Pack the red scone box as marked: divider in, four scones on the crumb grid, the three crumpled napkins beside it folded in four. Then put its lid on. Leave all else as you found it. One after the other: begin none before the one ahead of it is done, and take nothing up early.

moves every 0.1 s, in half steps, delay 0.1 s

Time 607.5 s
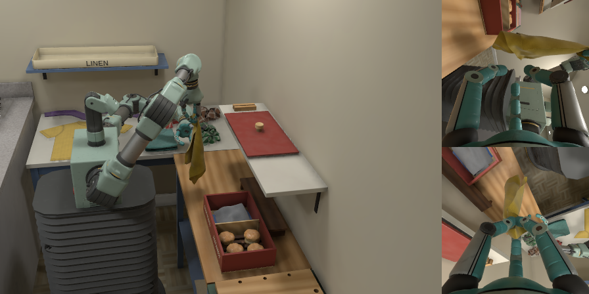C529 R479688651507599511439496579000t500494648i505502648m494506649e454647579 L472737691516517403552415494034t500526647i522488647m478488646e394723765

R498504498510544509500 L503498495500498500500
R498504498510542509500 L503500495500496500500
R498502498509542506500 L505500495
R498502498506542508500 L503500497500496500500
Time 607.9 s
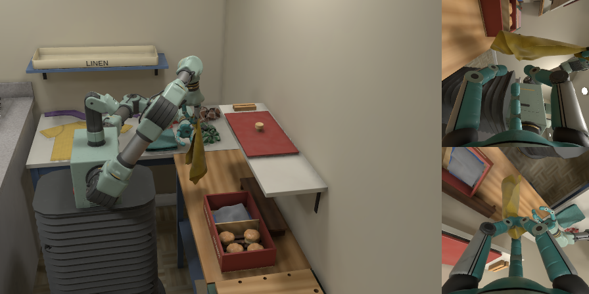C529 R479689651506599515459489591000t500494648i504503648m494506649e455648577 L473738690517517403552415494034t500526647i522488647m478488646e394723765

R498502498506544510500 L503498495
R500502498508544510500 L503500495
R500502498508544512500 L503500495500496498500
R500502498508542512500 L503500495
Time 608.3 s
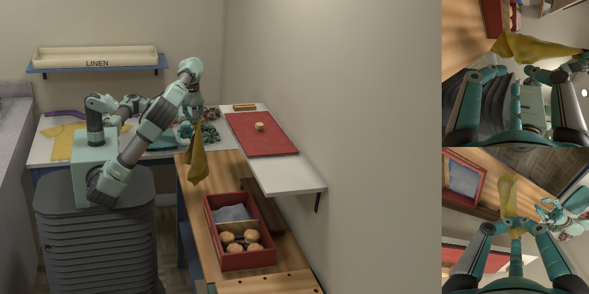C529 R479690652505598518488483598000t500493648i504503648m494506649e455648575 L474738690519517403552415495034t500526647i522488647m478488646e395724765

R498504498508542512500 L503498495500496500500e502494500
R498504498506542512500 L503500497
R498504498506542512500 L503500495502498500500
R500502498506542512500 L503500495502496500500
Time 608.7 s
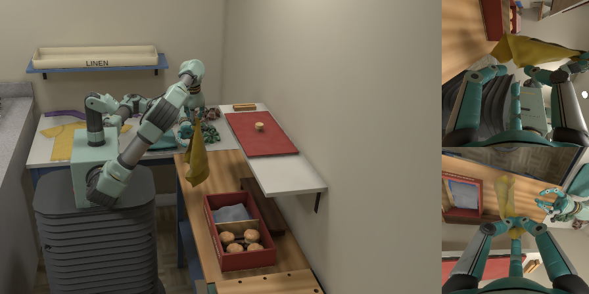C529 R479691652503598521514479597000t500494648i504503648m494506649e456648574 L475739690521517404552415496034t500526647i522488647m478488646e395723765

R498502498508540510500 L503500495
R498502498505528507500
hold
hold
